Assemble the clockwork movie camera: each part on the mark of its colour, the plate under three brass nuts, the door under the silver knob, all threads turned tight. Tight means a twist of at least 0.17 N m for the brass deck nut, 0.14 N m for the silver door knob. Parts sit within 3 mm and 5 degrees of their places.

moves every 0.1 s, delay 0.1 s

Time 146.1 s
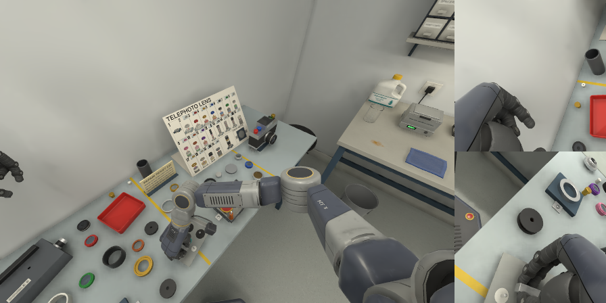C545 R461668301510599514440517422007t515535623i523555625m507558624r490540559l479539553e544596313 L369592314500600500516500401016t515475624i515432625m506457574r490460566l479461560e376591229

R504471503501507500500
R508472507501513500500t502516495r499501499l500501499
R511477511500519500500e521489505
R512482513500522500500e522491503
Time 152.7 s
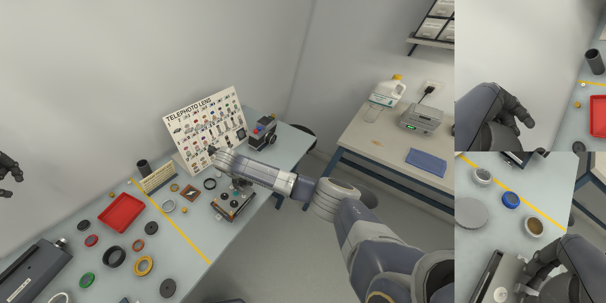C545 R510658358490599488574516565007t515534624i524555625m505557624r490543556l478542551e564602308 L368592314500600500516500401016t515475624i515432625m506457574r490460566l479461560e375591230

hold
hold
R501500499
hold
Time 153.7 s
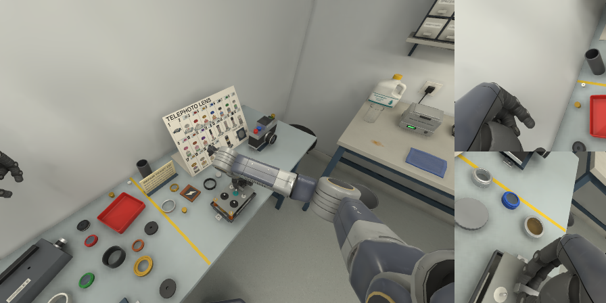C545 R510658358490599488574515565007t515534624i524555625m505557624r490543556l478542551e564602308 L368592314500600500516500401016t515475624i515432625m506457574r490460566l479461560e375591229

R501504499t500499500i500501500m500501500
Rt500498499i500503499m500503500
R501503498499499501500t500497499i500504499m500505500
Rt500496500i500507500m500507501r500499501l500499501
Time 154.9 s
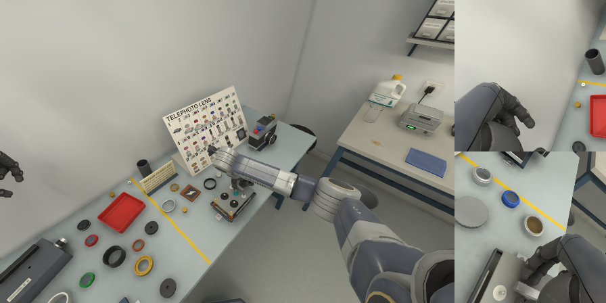C545 R510657357490599487574516565024t516528624i523565626m507569626r490539564l478540558e565601308 L368592314500600500516500401016t515475624i515432625m506457574r490460566l479461560e375591230

R502477500500500500500t499500500m501505501l501499501
R501478498t500501500i500499499m499494499
R501483498m499490498r500500501
R501491499
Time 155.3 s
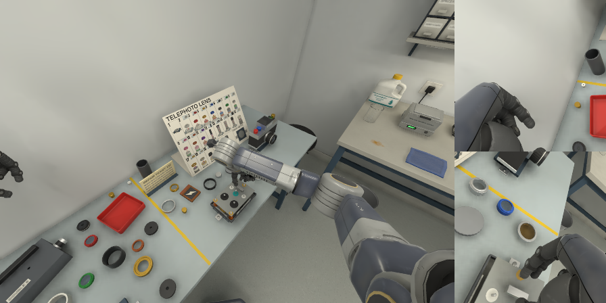C545 R510648357490599487574516565025t514528624i523565625m507572627r490540565l479539560e565599310 L368592314500600500516500401016t515475624i515432625m506457574r490460566l479461560e375591229

hold
hold
R511497498501495500500e513496499 L502509505500498500500t500503500i500497500
R524494497501490499500 L503521512500496500500t500506500i500494500
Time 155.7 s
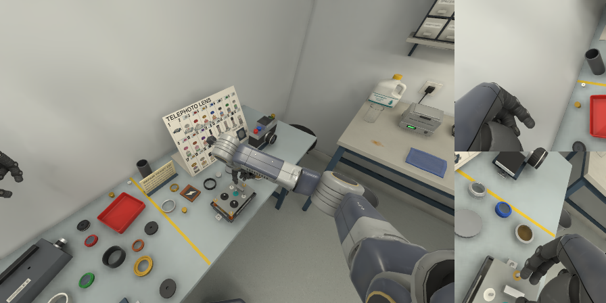C545 R511647357490599487573516566021t514529624i523564625m507565625r490540566l479539560e567598309 L368593314500600500516500401016t515475624i515432625m506457574r490460566l479461560e376591229

R538490497502485499500 L505534519500494501500
R547487496503481499500 L506543525500492501500
R550487495503478499500e554492472 L506547527501491500500e512522511
R550487495503478499500e553489467 L506547527501491500500e512520512
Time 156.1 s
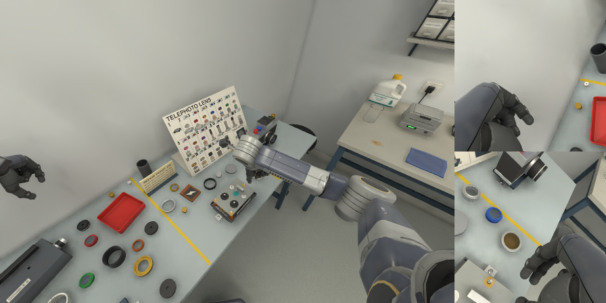C545 R525643356494599488558513580021t514529624i523564625m507565625r490540566l479539560e582597303 L370607322500600499525499403024t515480624i515426625m506457574r490460566l479461560e379598233

R551487495503479499500e549489461 L504548527500491501500e513519514
R551487495503479499500e545489456 L504548528500491501500e513518517
R550486495503478499500e540488453 L505548528501491501500e513516517
R550486495503478500500e534488451 L505548527501491500500
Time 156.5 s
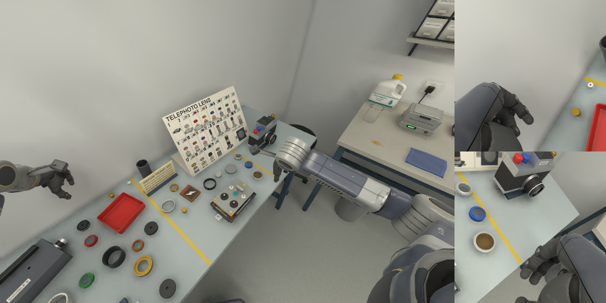C545 R550636354499600493525507597021t514529624i523564625m507565625r490540566l479539560e608591281 L371631337500600500539500408024t515480624i515426625m506457574r490460566l479461560e385608240

R551487495503479501500e528487450 L504548527500491500500
R551487495503479500500 L504548527500491501500
R547488496503480500500 L504544525501491501500
R541489497503482501500 L503539522501492500500
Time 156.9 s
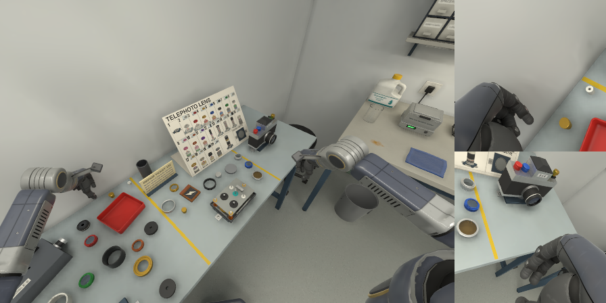C545 R572631353501600497493503600021t514529624i523564625m507565625r490540566l479539560e618586260 L373652349500600499551499414024t515480624i515426625m506457574r490460566l479461560e391613250

R532490497502486501500 L501531518501494500500
R523493497502489500500 L501522512500496501500
R512496498501494500500e502496495 L500511506
R503499499 Li500496500
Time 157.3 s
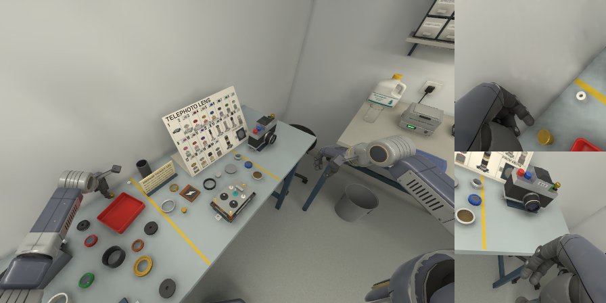C545 R584627352500600501473499596021t514529624i523564625m507565625r490540566l479539560e619584254 L374664356499600500557500418023t515480624i515429625m506457574r490460566l479461560e394614256

L496501501500499499500
Li499495500
Li499494500
Li499493500
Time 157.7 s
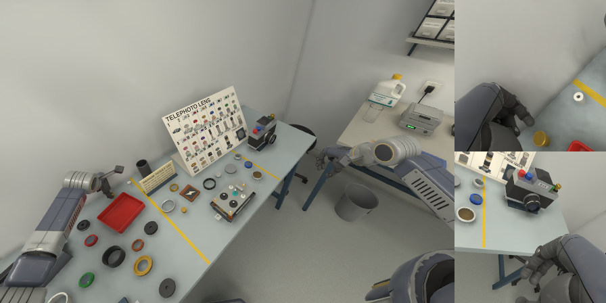C545 R585627352500600500473499596021t514529624i523564625m507565625r490540566l479539560e619583254 L375664357499600500558501418023t515481624i515429625m506457574r490460566l479461560e394615256

hold
R496500500 Li499492500
Li500492500
Li500492500
Li500491500
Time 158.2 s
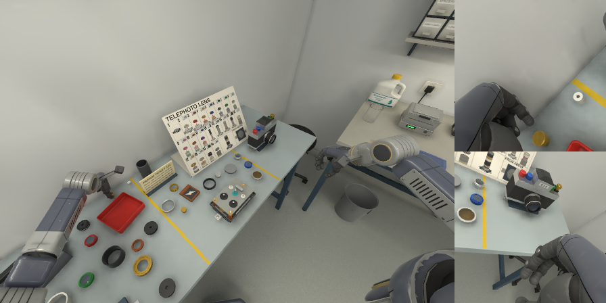C545 R584628352500600500473500596021t514529624i523564625m507565625r490540566l479539560e619584255 L375665356499600501558501418024t515481624i515428625m506457574r490460566l479461560e394615256

hold
L494500502
L491503503i499491500
L489508504
L489515503
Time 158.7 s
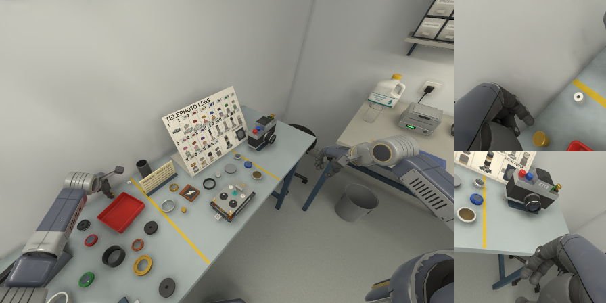C544 R584628353499600501473499596021t514529624i523564625m507565625r490540566l479539560e618584256 L374665358499600502557502418023t515481624i515428625m506457574r490460566l479461560e394615257

L489516503i499489500
L489511503i499488500
hold
Li499486499
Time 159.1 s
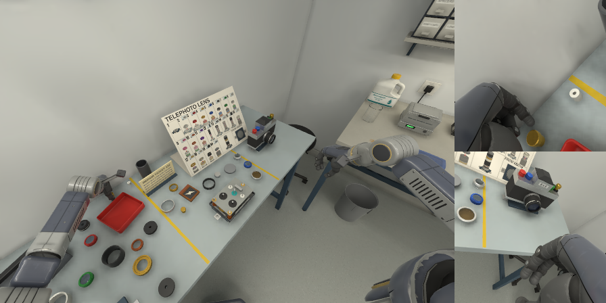C544 R583628353499600501473499596021t514529624i523564625m507565625r490540566l479539560e618584256 L373669358498600502557503418023t515481624i516429626m506457574r490460566l479461560e394616257

hold
Lt500495500i499502500
L489503502i499503500
Lt500495500i499504500
Lt500495500i499504500
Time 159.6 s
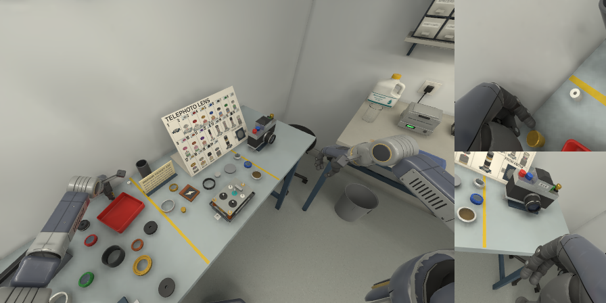C544 R583628353500600500473499596021t514529624i523564625m507565625r490540566l479539560e618584255 L373669358498600502557503418017t515477624i516433625m506458573r490460566l479461560e395616257

R498499500 Lt500495500i500504500
Lt500495500i500505500
Lt500495500i501505500
Lt500495500i501505500
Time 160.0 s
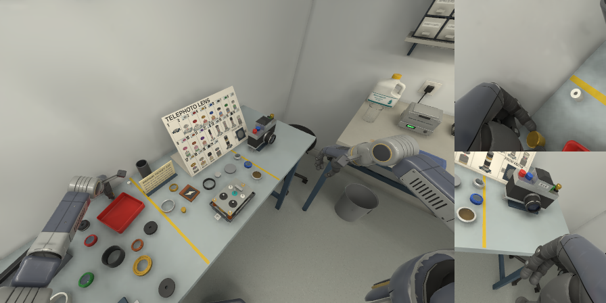C545 R583628352500600500473499596021t514529624i523564625m507565625r490540566l479539560e618584255 L373669358497600502557504418009t515472625i515437626m506458572r490460566l479461560e395616256

Lt500496499i500504499
Lt501492497i501508497m500498499r500500498l500500498
Lt501487496i502513495m500500497r500500497
Lm500500497l501500497
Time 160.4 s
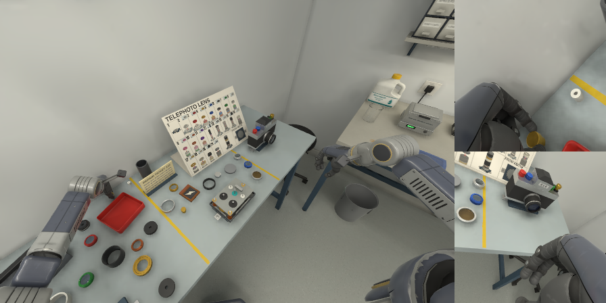C545 R583627352500600500473499596021t514529624i523564625m507565625r490540566l479539560e618584255 L373669358497600502557504418007t515470624i516440625m506457571r490460565l479461559e395616256

Li502512496m500500497r500500497
Lt501487496m500500497r500500497l501500498
Lm500500497l500500498
Lm500500497r500500497l500500498
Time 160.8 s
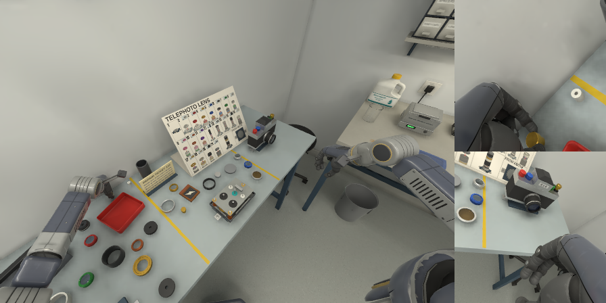C545 R583627352500600500473499596021t514529624i523564625m507565625r490540566l479539560e618584255 L373669358496600503557504418006t515470624i516440625m506457568r490460561l479460556e395616256

hold
Lm500500497r500500497l500500498
hold
hold
L492496500m500499498r499499499l500499498e492491506
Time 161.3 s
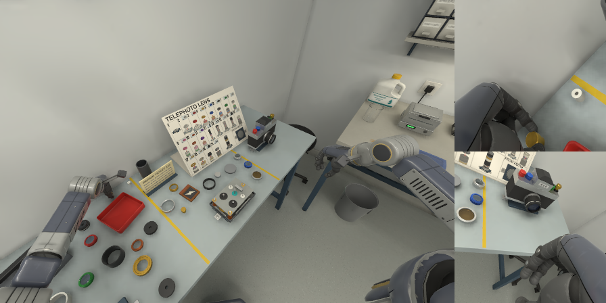C545 R584628352500600500473499596021t514529624i523564625m507565625r490540566l479539560e618584255 L373669358496600503557504418006t515469624i516440625m506457564r491460558l479460553e395616256

L493489499e490490504
L499477497498501496500e491491500
L508466494499504497500m500499500r500499499l500499499
L526467487498509497500
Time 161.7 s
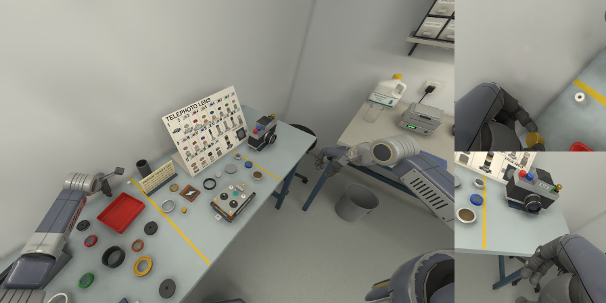C545 R584627352500600500473500596021t514529624i523564625m507565625r490540566l479539560e619584254 L375663356498600502556503417006t515469624i516440625m506456563r490459557l478459551e394615254

L542472481498514498500t501490497r500498499
L551479478499516499500e502507483
L552485479499517500500t499506503i498494503m500501512r500502510l501502509e503507484
L532492487499511500500t499503503i499496503e503504492
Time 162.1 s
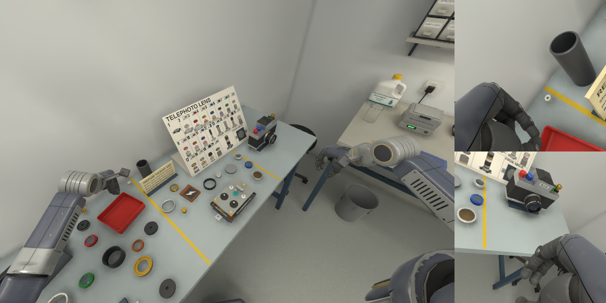C545 R584627352500600500473500596021t514529624i523564625m507565625r490540566l479539560e619583254 L396652348499600501535501406000t516461622i517448623m507456565r490458558l478459552e394617246

L510498495t499501502e501500499
Lt500496501i500503501
L499501500500500499500t500495500i500504500
Lt500495500i500505499
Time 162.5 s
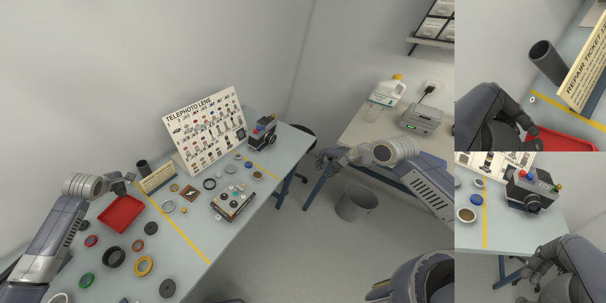C545 R584628352500600500473500596021t514529624i523564625m507565625r490540566l479539560e619584254 L399652346500600500532500405000t515461625i516446626m506456575r490460566l479461560e395618245

Lt500497499i501505499
Lt501493497i502509497m500500498r500499498l500500499
Lt501496498i501506498m500500497r500500497l500500497
Lm500500497r500500497
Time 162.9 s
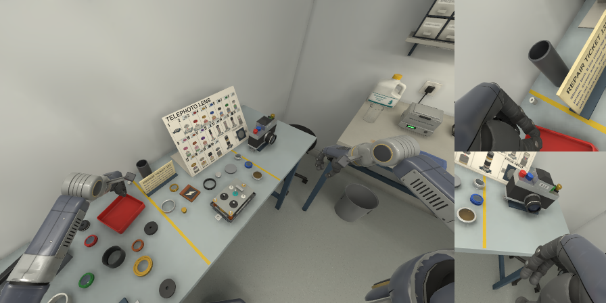C545 R584628352500600500473500596021t514529624i523564625m507565625r490540566l479539560e619584254 L399652347500600500532500405000t515460624i517449625m506456573r490460565l479461559e395618245

Lm500500497r500500497l500500497
Lm500500497
Lt500496499m500500497r500499498l500499498
hold
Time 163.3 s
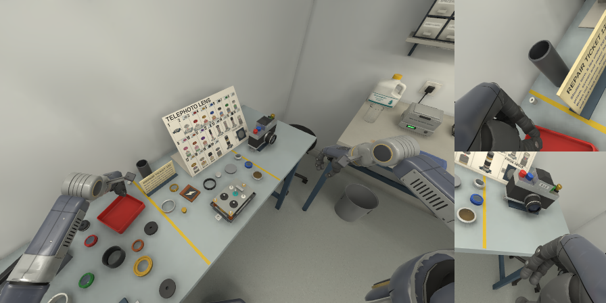C545 R584628352500600500473500596021t514529624i523564625m507565625r490540566l479539560e619584254 L399652347500600500532500405000t515460624i517449625m506456569r490459561l478460555e395618245

Li501504499
L499497497500501500500t501497499i501503499
L495490493500504500500t500505500i499495501m500500502r500500501l500500501
L489481487500509500500t500516501i498480502m500500504r500501503l501502503
L484471480500513500500t500522500i498476501m500500506r500502503
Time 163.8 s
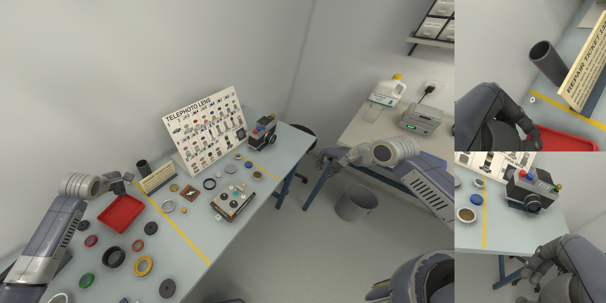C545 R584628352500600500473500596021t514529624i523564625m507565625r490540566l479539560e619584254 L397649345500600500527500404000t515462624i517447626m506456569r490459561l478460555e393616243

L481464476500516500500i499481499r500501503l501501503
L480461475500517499500m500500502r500500502l500500502
L481464476500516499500t500503500e482479485
L486473482500513500500r500499501e486483489
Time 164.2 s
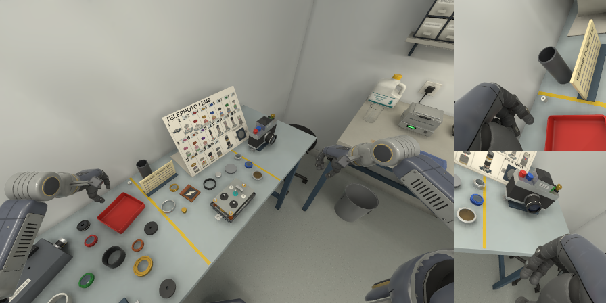C545 R584628352500600500473500596021t514529624i523564625m507565625r490540566l479539560e619584254 L389633335500600500504500400027t515482624i515424626m507456574r490460565l479461559e386609235

L491483488500508500500e491489495
L496492494
hold
hold
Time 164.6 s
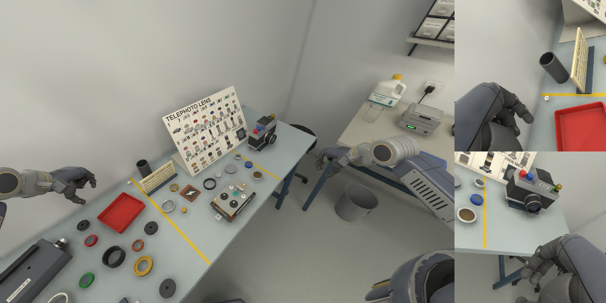C545 R584627352500600500473500596021t514529624i523564625m507565625r490540566l479539560e619584254 L386627331500600500494500400028t515483624i515424626m507456574r490460566l479461559e383606233

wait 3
L499500499
hold
L499500499
hold
